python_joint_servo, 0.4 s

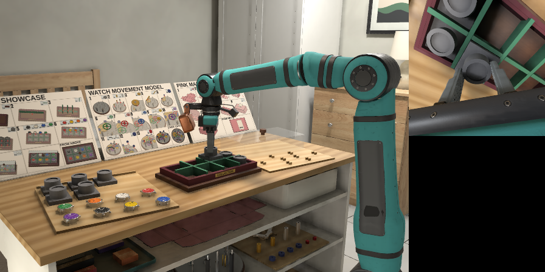R joints 15 2 100 0 78 -35, 653 -160 90, 0 0 -100, -34 94 0, 47. Base. Camera 47 1175 485, 42 -88 -23, -90 -43 1
arm.servo_j([0.263, 0.031, 1.744, -0.004, 1.361, -0.610])
arm.gripper.move(0.047)
base.move(0.000, 0.000, 0.000)

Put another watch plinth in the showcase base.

arm.servo_j([0.262, 0.034, 1.779, -0.004, 1.322, -0.610])
arm.gripper.move(0.043)
